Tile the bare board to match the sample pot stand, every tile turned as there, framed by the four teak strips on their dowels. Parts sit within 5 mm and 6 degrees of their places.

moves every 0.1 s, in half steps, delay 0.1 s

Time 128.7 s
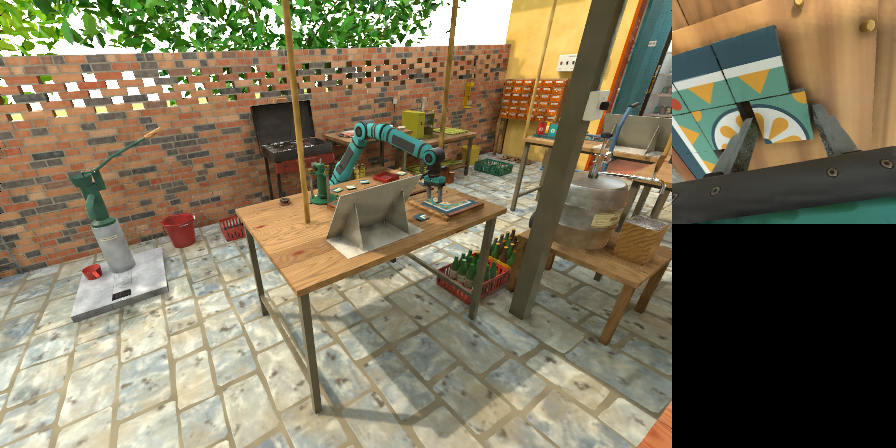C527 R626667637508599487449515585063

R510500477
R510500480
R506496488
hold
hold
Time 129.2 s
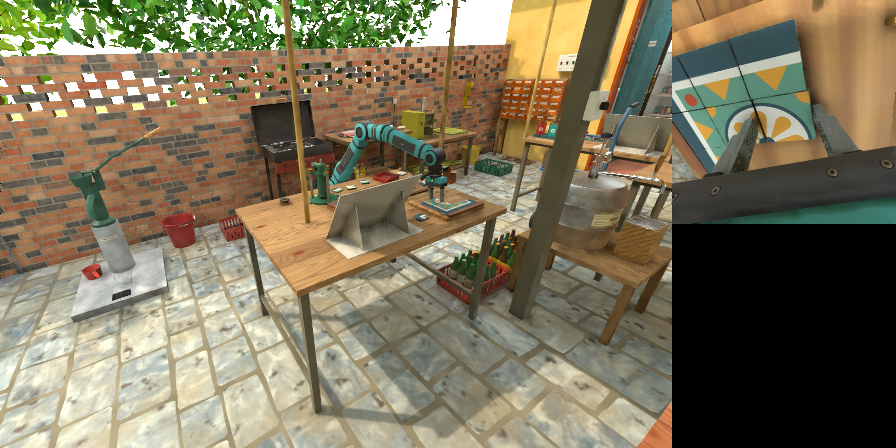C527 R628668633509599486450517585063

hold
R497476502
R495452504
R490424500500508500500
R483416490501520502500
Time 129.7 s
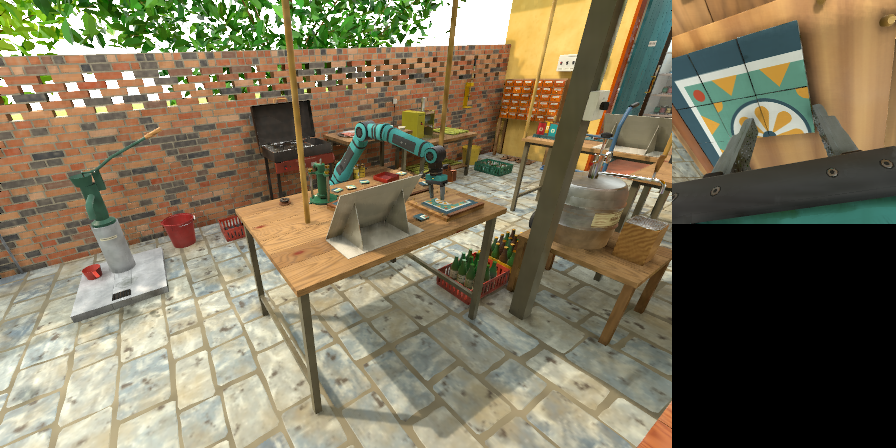C527 R627661633509599486450517585063

R470432473504540502500
R455456456507562502505
R441486441508582501500
R434502435508594501500
R431510431510600500500
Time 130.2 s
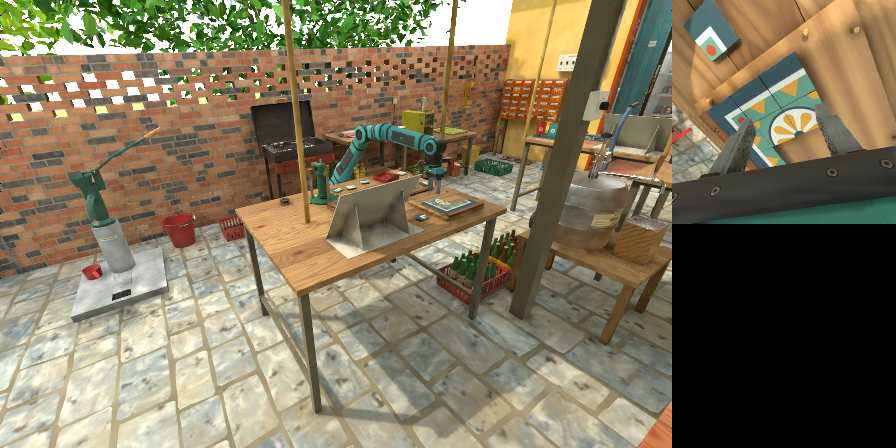C527 R618653623502599488495512599068

R430514430510602500500
R431514431510602497500
R431516431509602496500
R435520433508596494500
R439528435506586495500
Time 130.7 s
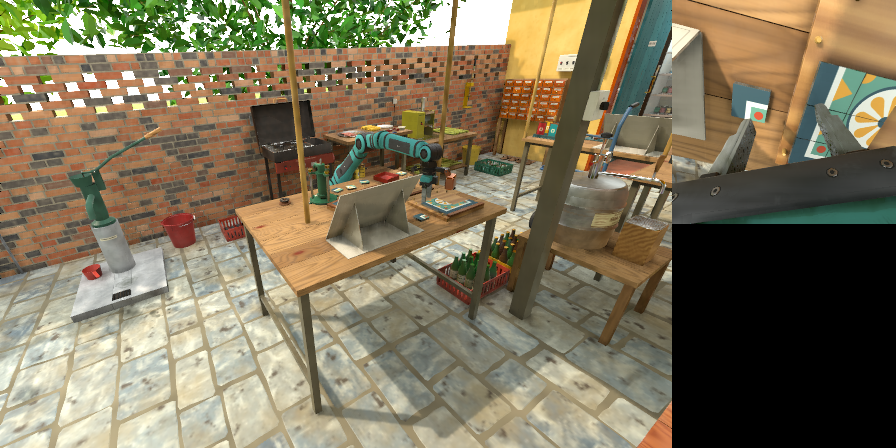C527 R604656608498600497566504575068

R453534450505562496500
R468534467503538498500
R482524483
hold
hold
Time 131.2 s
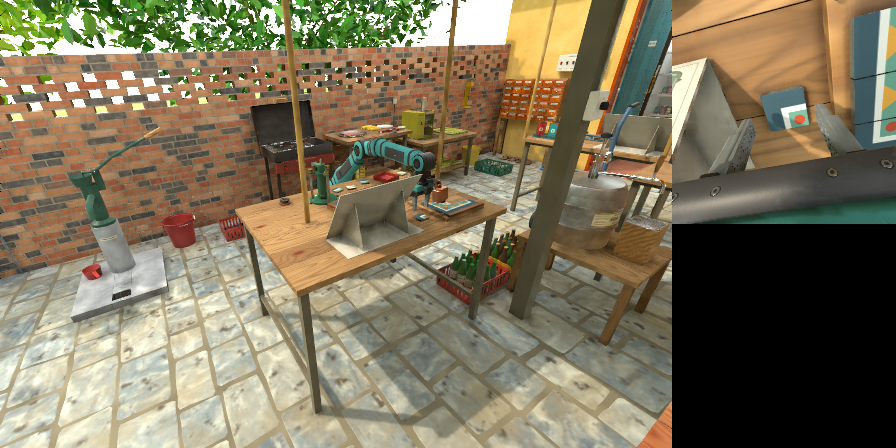C527 R597663600500600500586500552068

R500498503498500501500
hold
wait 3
R500496503
R502496503
hold
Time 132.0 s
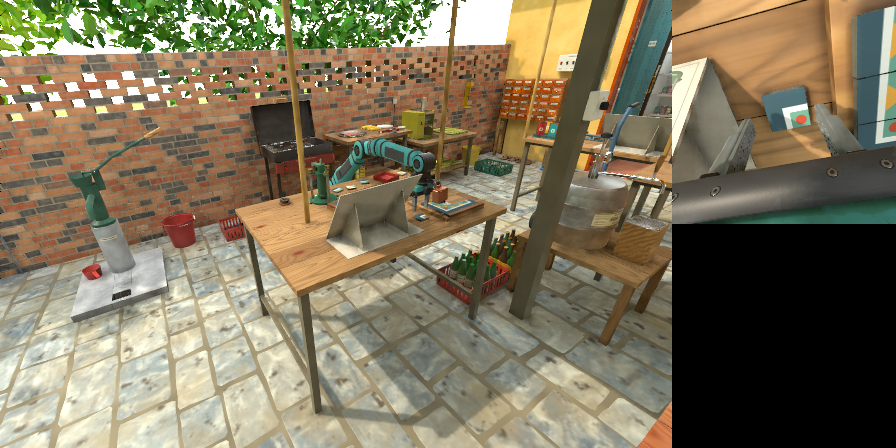C527 R597663600499600500586501552068

hold
hold
hold
R498522504500500497500
R498546504500502497500
R496558505
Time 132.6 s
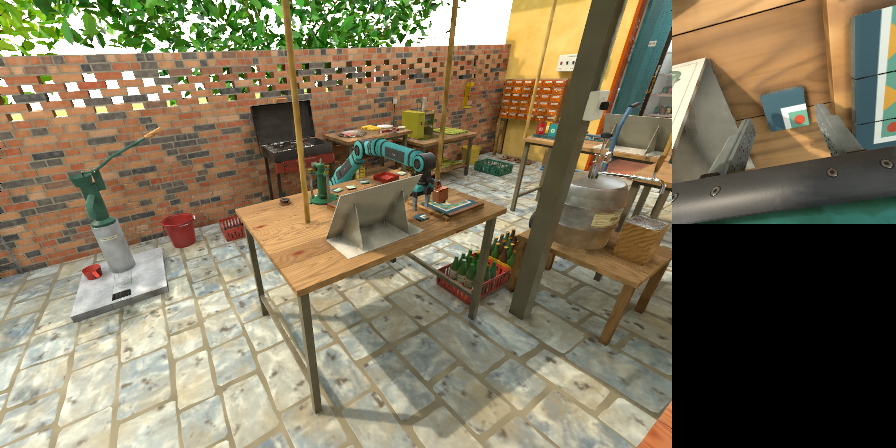C527 R598665600500600500586500552068

R500550503
R500534503
R500522503
hold
hold
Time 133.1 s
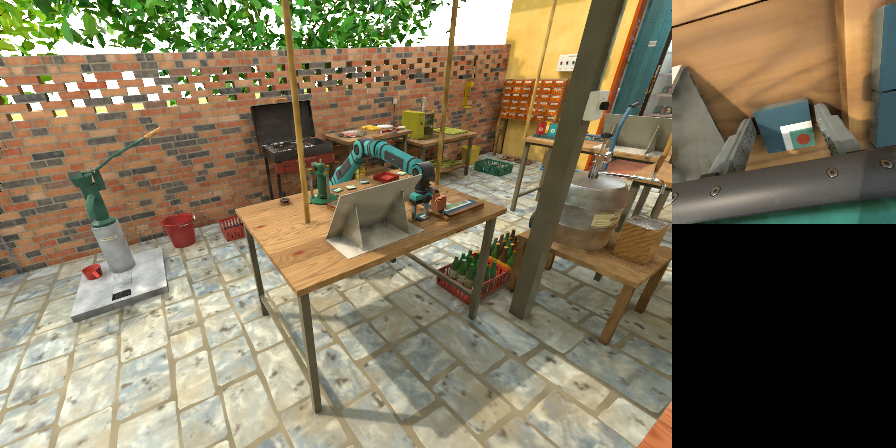C527 R597674601500600500586500551068

hold
R498498501500500500480
hold
hold
hold
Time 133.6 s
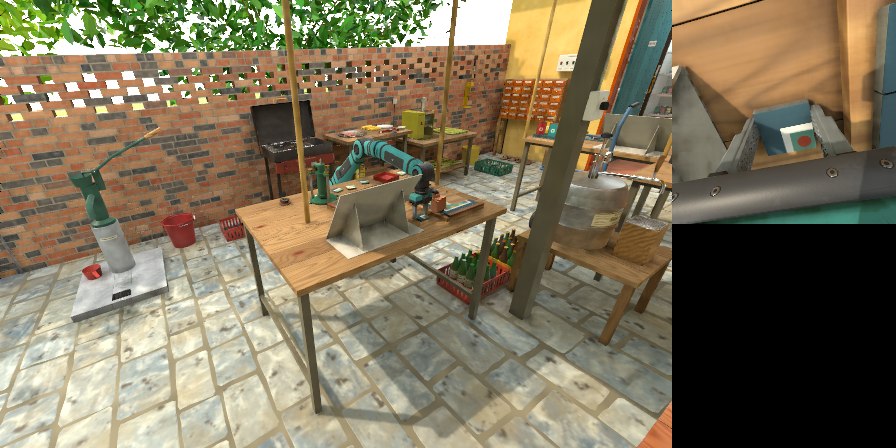C527 R597675600500600500586500551057

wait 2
R500476503
R500452503
R501422512
R505410526
R513424558
R520450590
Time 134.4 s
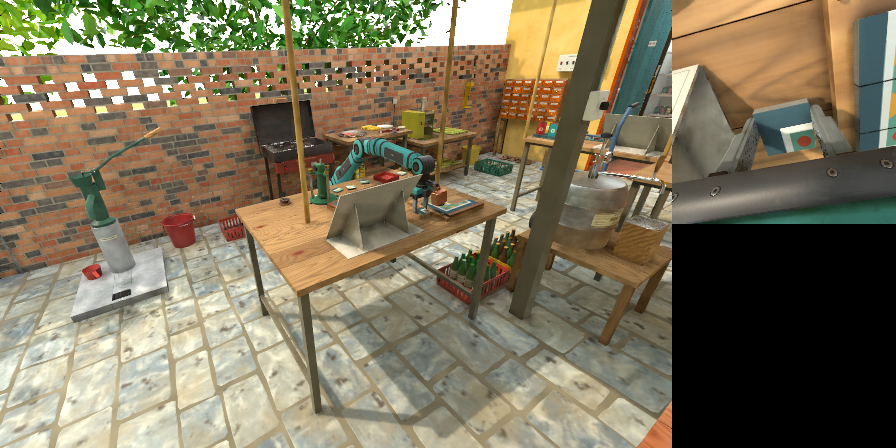C527 R598663603500600500586500551057

R526474622500498500500
R532488643
R534500646
R530510634
R521522599
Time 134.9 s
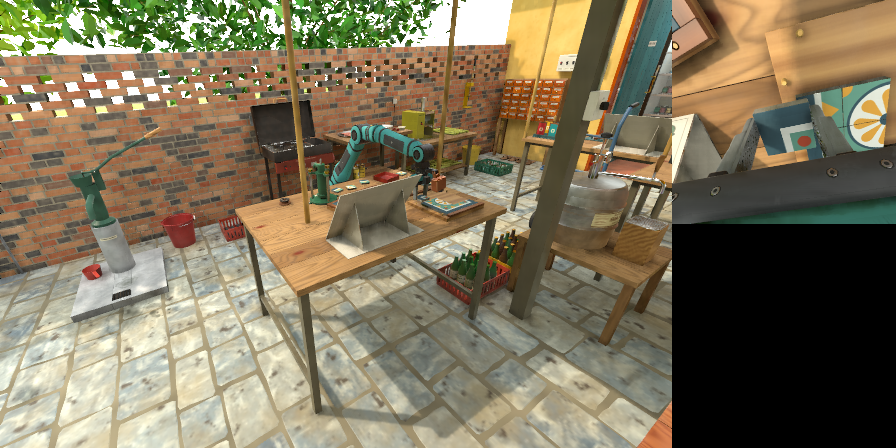C527 R604659630500600500586500552057

R512526563
R504520529
hold
hold
R498496501
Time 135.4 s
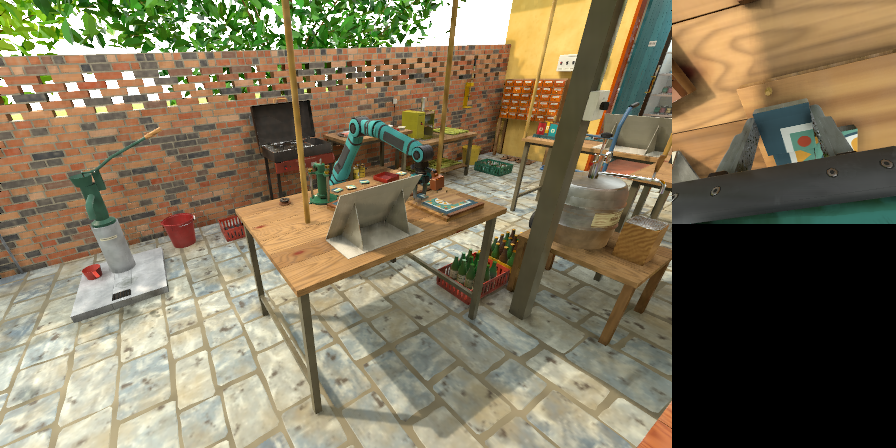C527 R606663641500600500586500552057

hold
R498498501
R498506501
R496514501
R496522501
R497522500
R500518500
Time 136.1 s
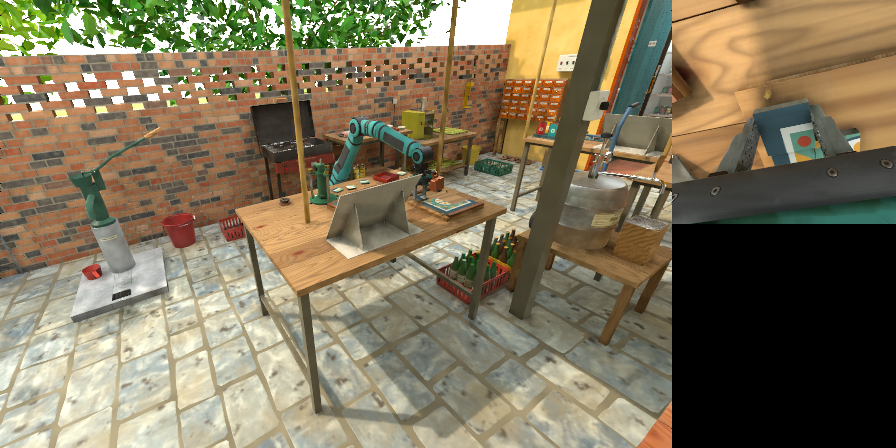C527 R606666641500600500586500552057

R500514497
R499508498
hold
R498498501
hold
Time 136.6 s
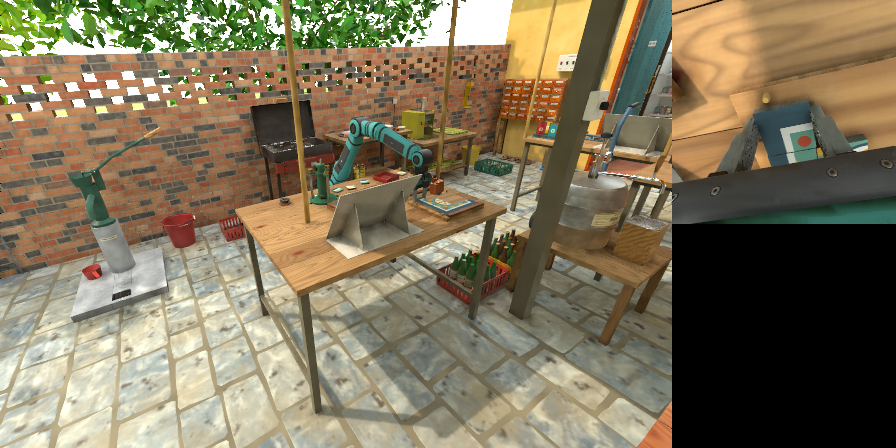C527 R606669641500600500586500552057

hold
R498498501500500500511
hold
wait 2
R498488501
R498470501
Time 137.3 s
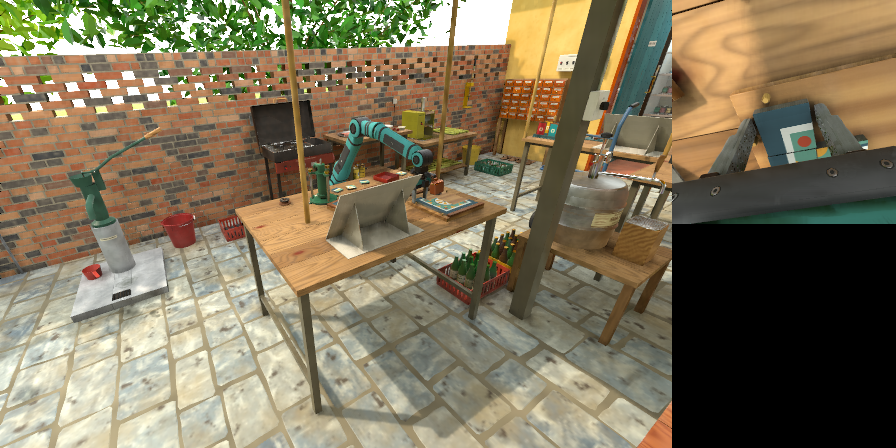C527 R606669641500600500586500552068

R487458510499498498500
R467460522499496498500
R435468541500492500500
R405474561500488500500
R382480576500488500500
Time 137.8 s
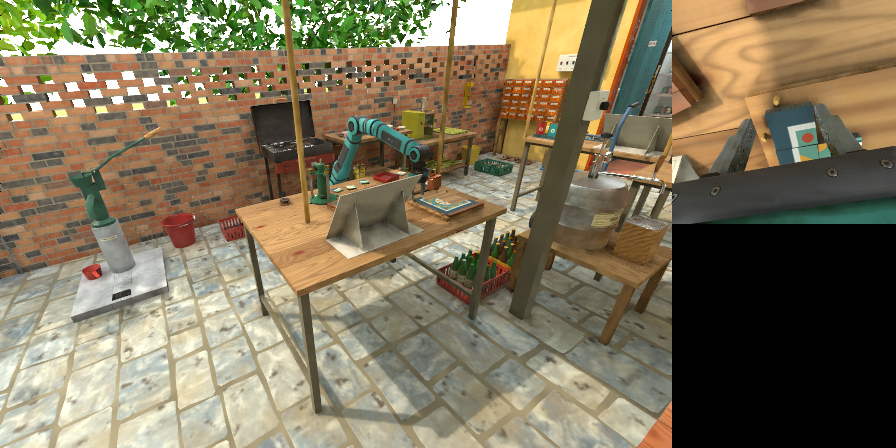C527 R600663645500600500584500554068

R372480586500490500500
R371484591
R373486594500502500500
R377490599500510500500
R379490605500516500500
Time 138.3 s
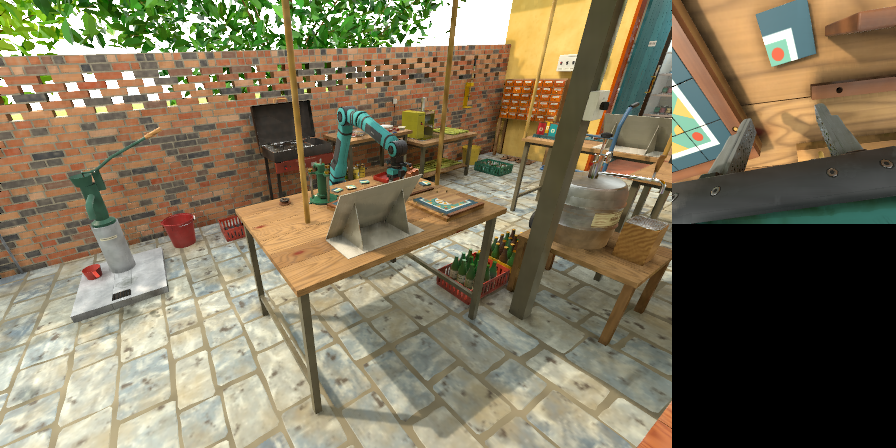C527 R572659664501600499581500558068

R383494607501520502500
R384496609501524502500
R385500610501526502500
R388502614501524502500
R389506612501522502500
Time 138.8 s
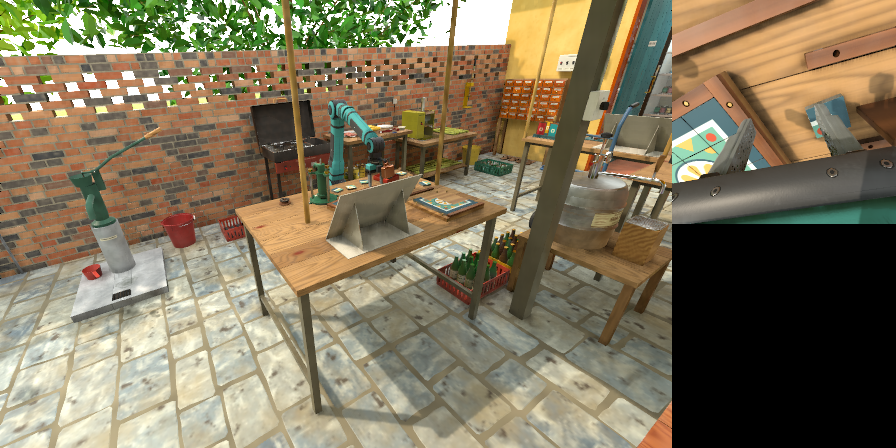C527 R546659687501600500590499544068

R390508614501520502500
R391510611500520500500
R397512609500518500500
R412512593501514502500
R434510569501510502500
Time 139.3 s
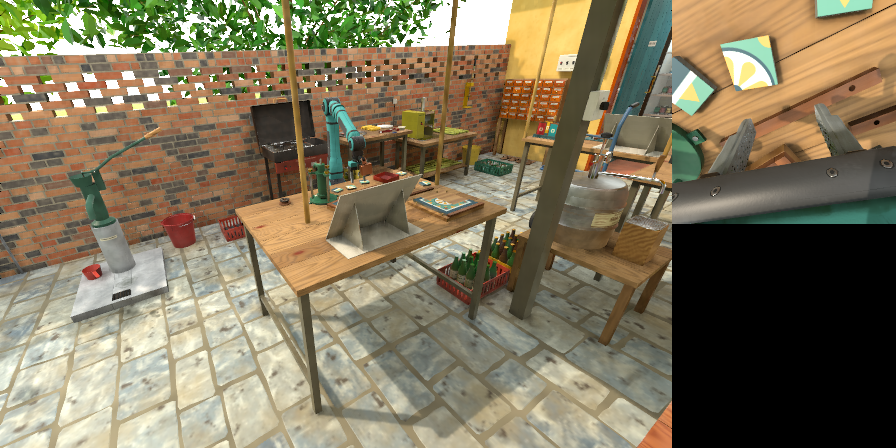C527 R523662711501600499595499530068

R458506541501506502500
hold
R492498506
hold
hold
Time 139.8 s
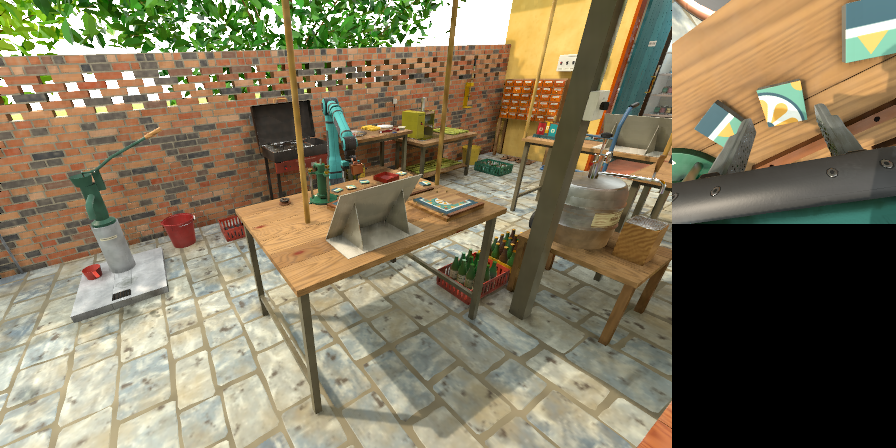C527 R516663718500600500596500527068

hold
hold
R499500498
hold
hold
R497498500
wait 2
R498522501
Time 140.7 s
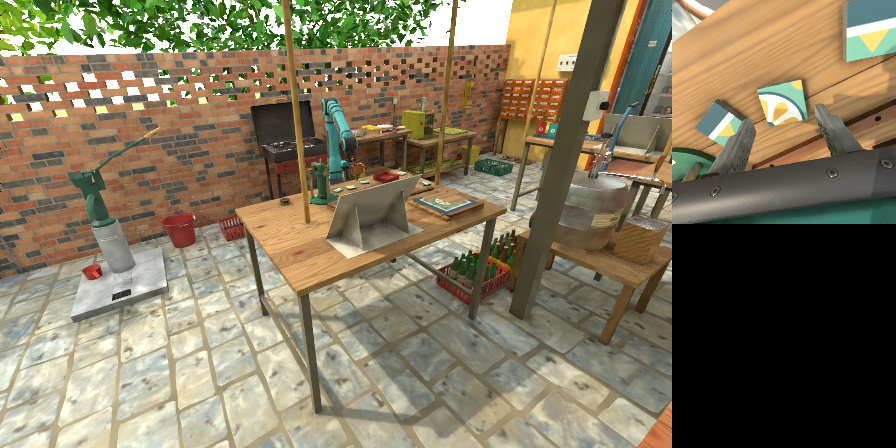C527 R516663718500600500596500527068

R497546502
R497560502
R498552501498502501500
R497534500
R498522501
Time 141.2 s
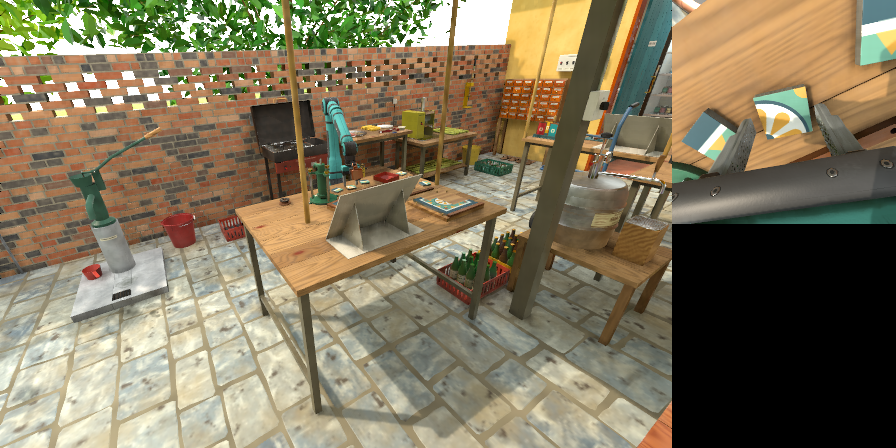C527 R516672718500600500597500526068

R498510501500500500500
hold
hold
R498498501500500500480
hold
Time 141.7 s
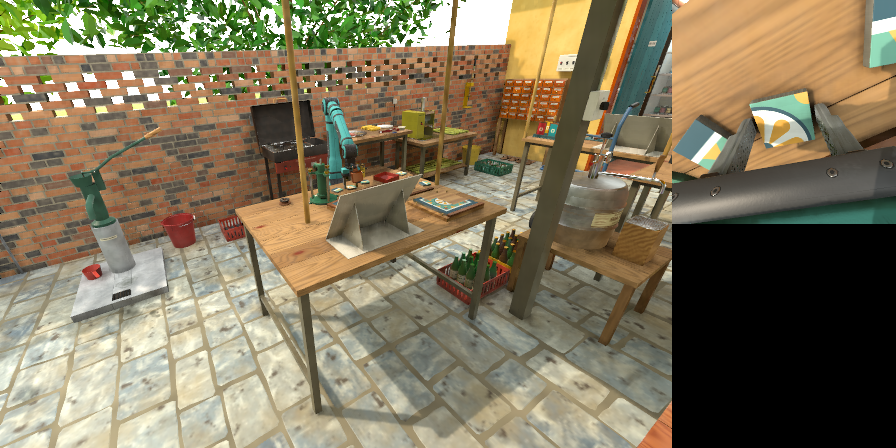C527 R516675718500600500597500526068

hold
hold
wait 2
R497478500
R500456497
R515432484500510500500
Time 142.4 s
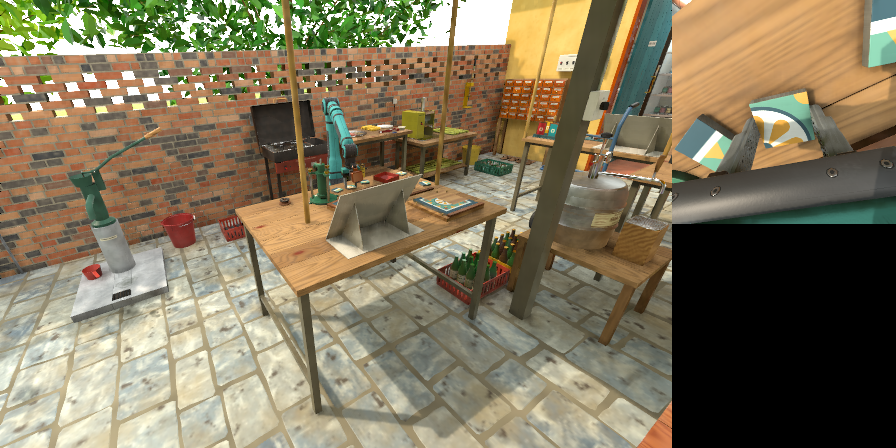C527 R516672717500600500597500526057

R535420466500520500500
R562418439500530500500
R583424418500536500500
R599436406502538499500
R609446401502538499500
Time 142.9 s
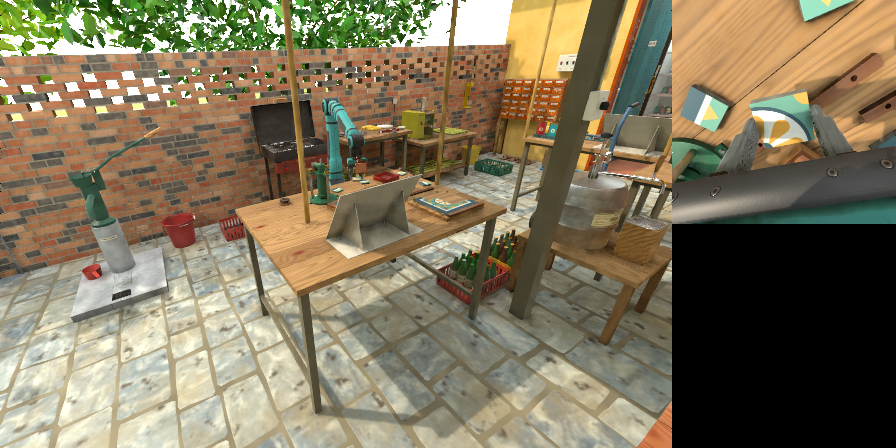C527 R529655704499600500600501504057

R613456401499538498500
R616464401499536498500
R618472404499536498500
R621478405499534498500
R623484408499534498500
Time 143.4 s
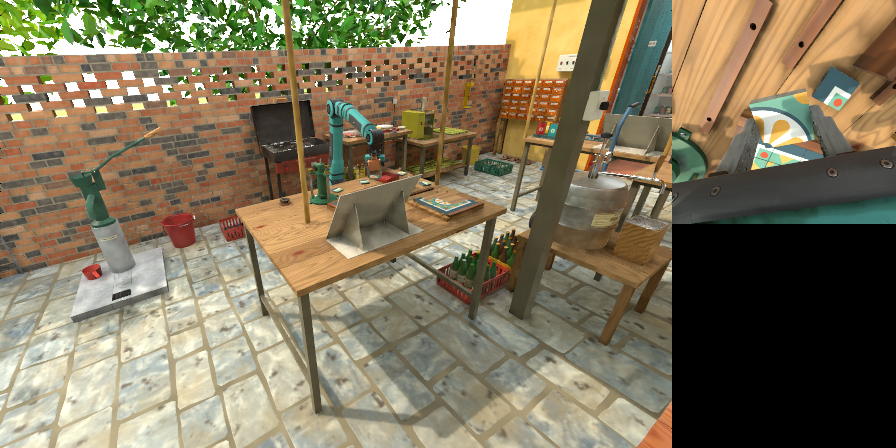C527 R556648683499600500597501477057

R626490408499534498500
R629496412500534500500
R631502415500534500500
R631508418499534498500
R632514419499534498500
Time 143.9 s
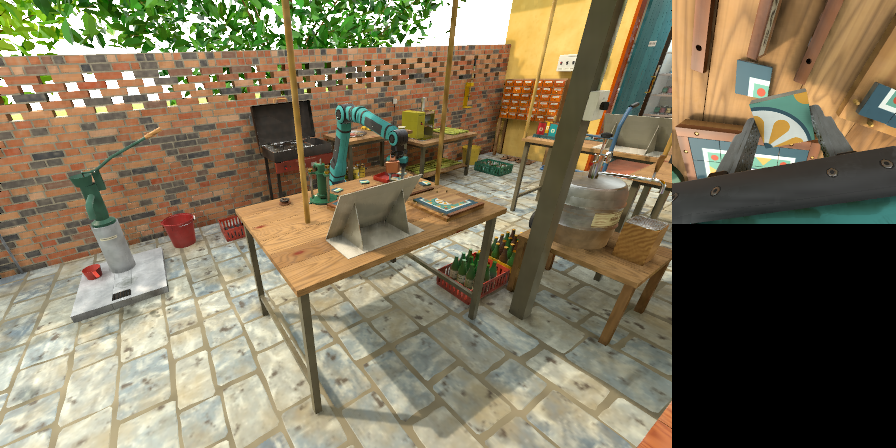C527 R584648664499600500588501452057

R631520422499532498500
R633524424499532498500
R634530425499532498500
R633532428499534498500
R632538429502534499500
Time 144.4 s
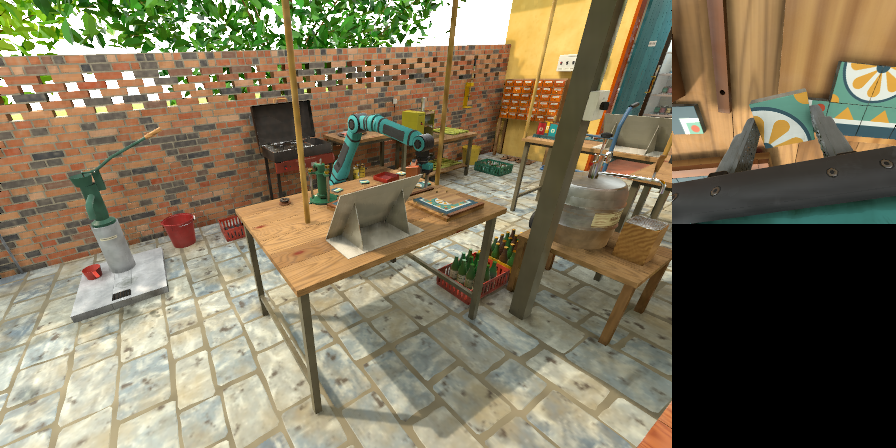C527 R614653647499600500573501432057

R631538432500534497500
R628540434500532497500
R620538440499530498500
R593530453500524500500
R564520469500516500500
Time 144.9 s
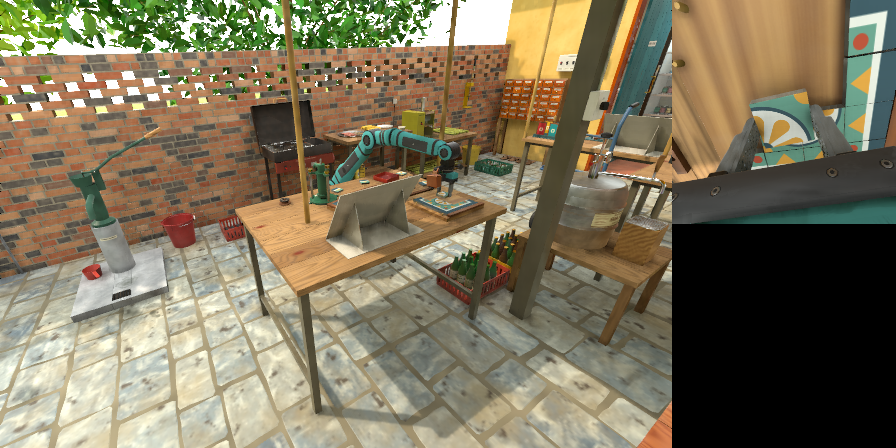C527 R642662634499600500555501416057

R532506486
R511498494499504498500
hold
R497496500
hold
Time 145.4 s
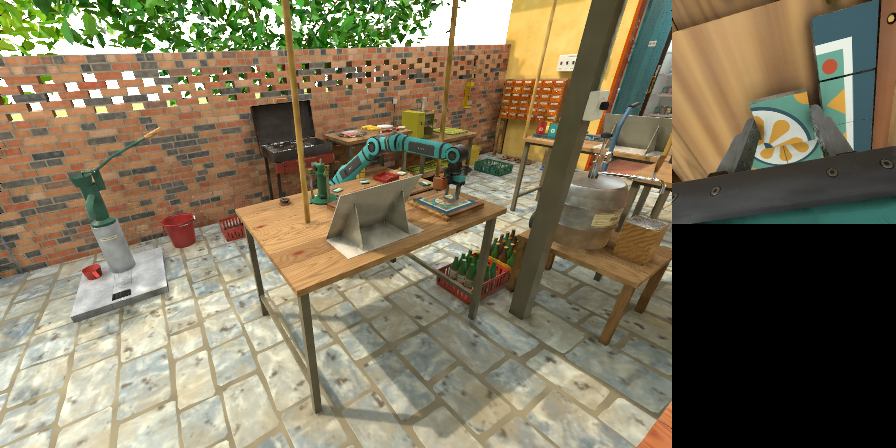C527 R646663632499600500551500414057

R497500500
R497506500
R497512500
R498518501
R498520501
R497518502
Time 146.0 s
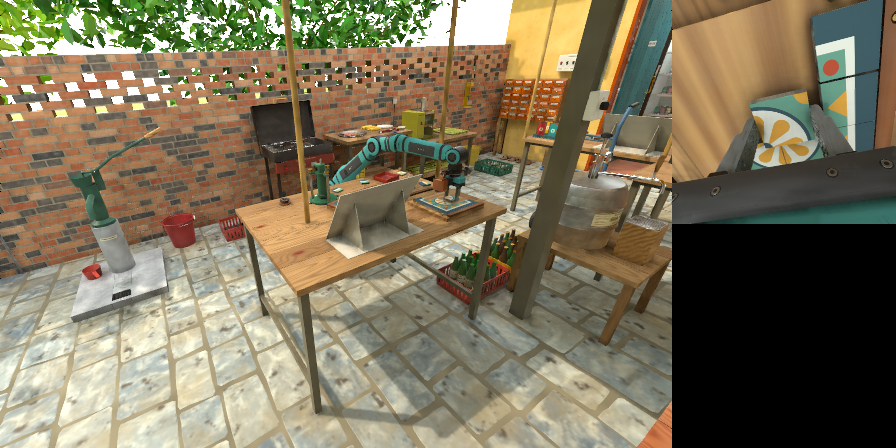C527 R646666632499600500551500414057

R496514501
hold
hold
hold
hold
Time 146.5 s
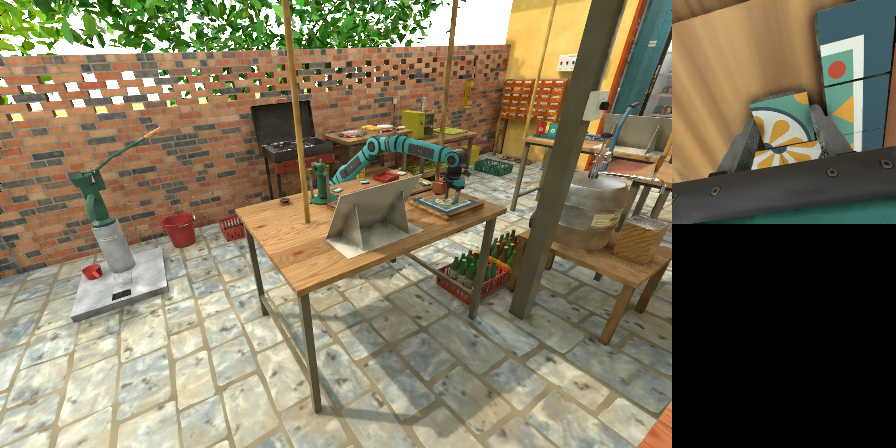C527 R646669632499600500551500414057

R497498500500500500510
R497498500500500500506
hold
hold
R498494501494500495500
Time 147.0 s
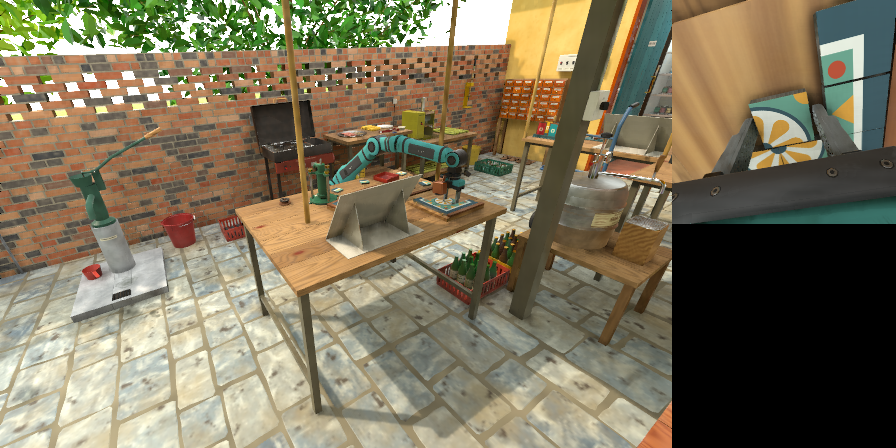C527 R646669632499600500551500414063

R498490501480500487500
R497484502475500484500
R497484502476500485500
R502490493486500491500
R508496481492500496500
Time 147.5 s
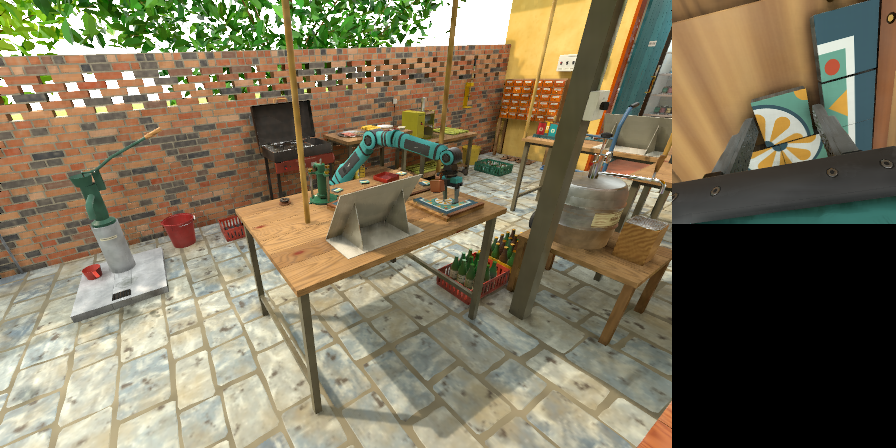C527 R646667632508599487551484415063

R510496477
R508498481
R504498489
hold
hold
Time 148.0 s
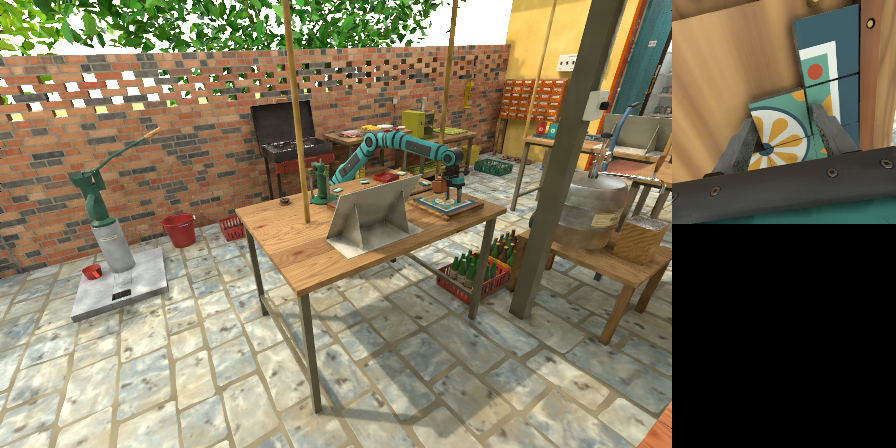C527 R648668628509599485551483415063

R497496500
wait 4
R497496500
hold
hold
R497476502
R493456510
R482446536500496500500
R470450567500490500500
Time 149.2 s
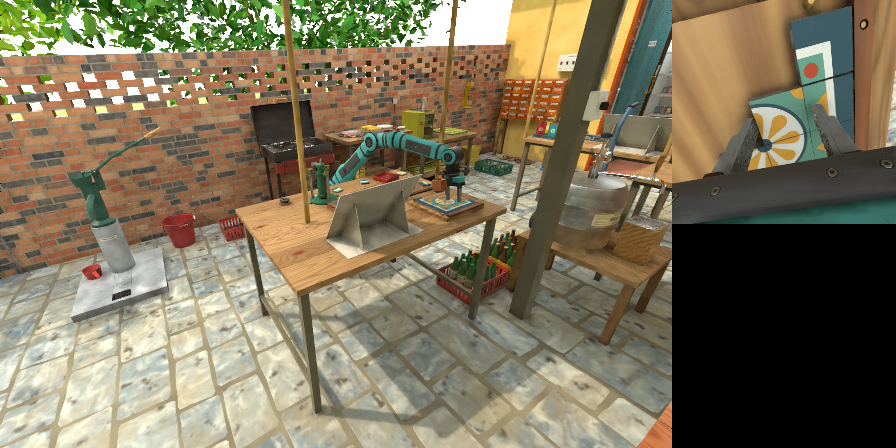C527 R648663629509599485551483415063

R457456602501482502500
R446454628503478500505
R440452644504478502500
R438452648504478502500
R440456650502480503500
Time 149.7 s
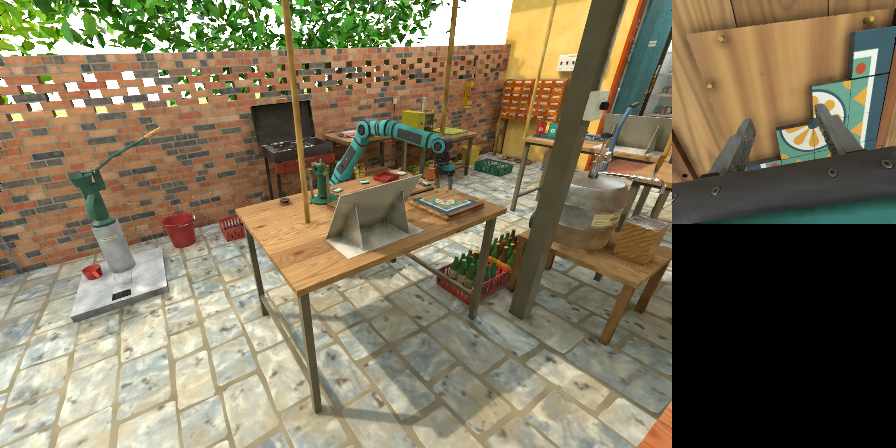C527 R638654653510599488562484423068

R440460650505480504500
R440466654505482504500
R443470655505484504500
R447478657505490504500
R451484659505494504500
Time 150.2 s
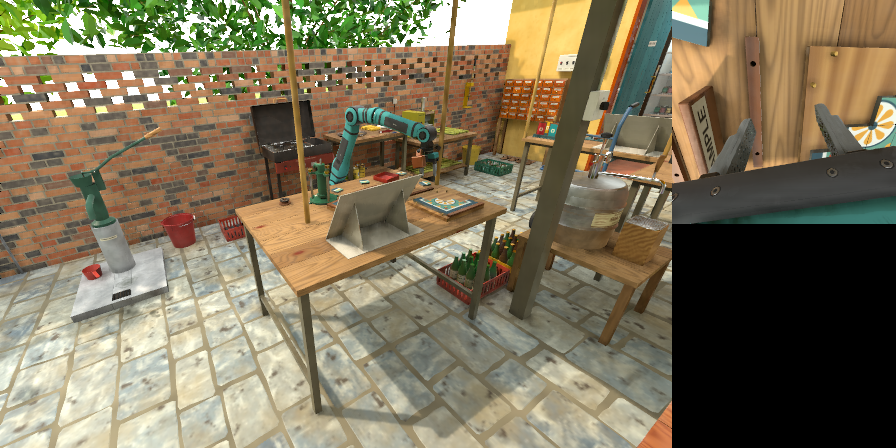C527 R625646686509599491572487432068

R455494661506498505500
R459502663505500506500
R464512662506504505500
R468520661506506505500
R472528660506508505500
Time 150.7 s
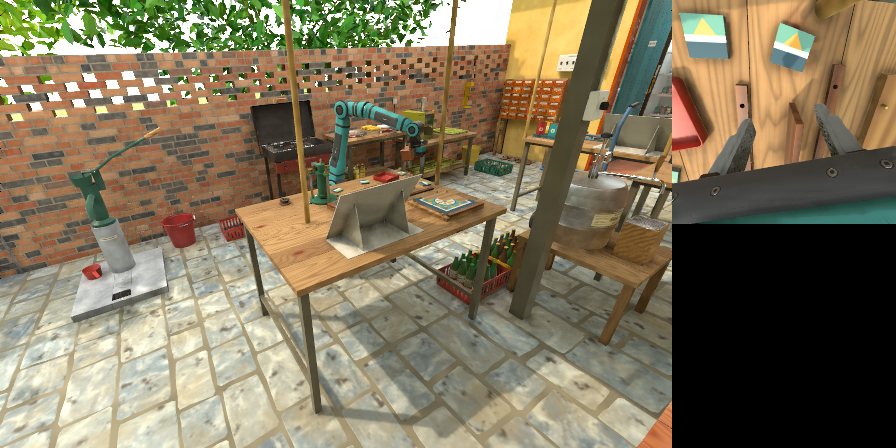C527 R615647721506600494573492432068

R474534659506510505500
R477542660506510505500
R477544657506510505500
R481548652506508505500
R484546642505506504500
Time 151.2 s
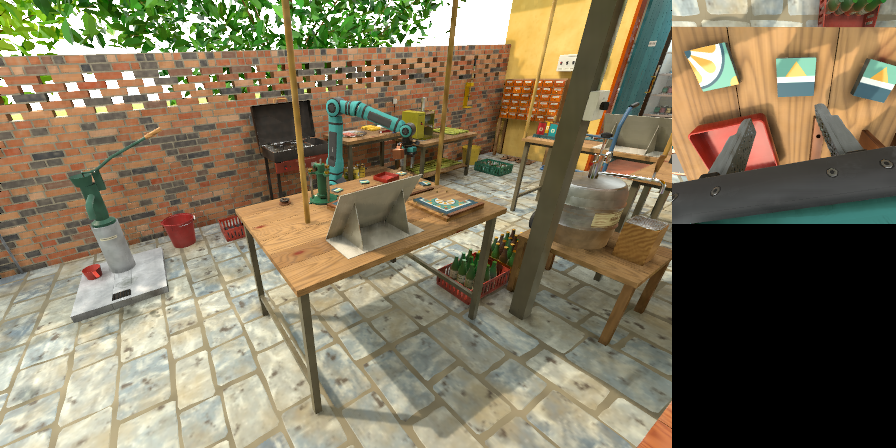C527 R610656756501600497568497427068

R486538612504504502500
R490524580
R494512542503502500500
hold
hold
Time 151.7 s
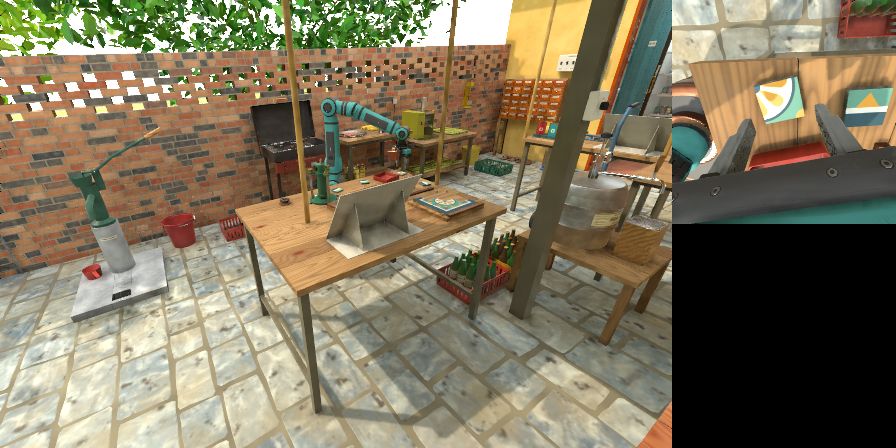C527 R607663775500600499566500425068

hold
R500522503502500499500
R501546504502498499500
R501558504
R498552504
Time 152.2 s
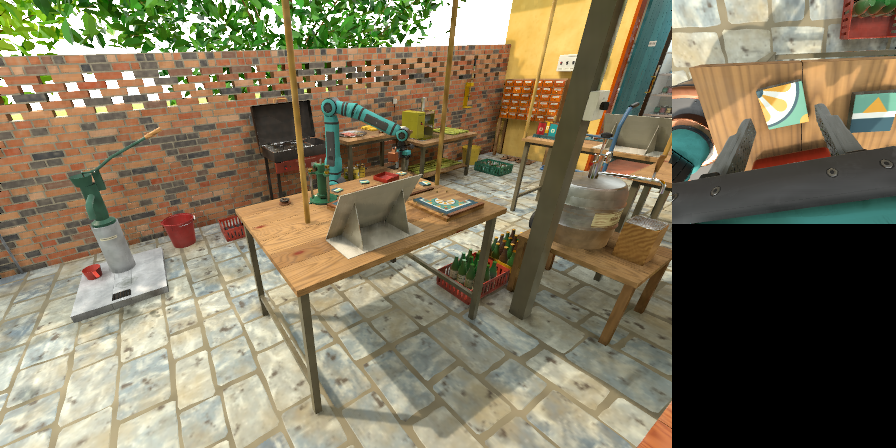C527 R607668776500600500566500425068

R497534502
R497522500
hold
R497502500
hold
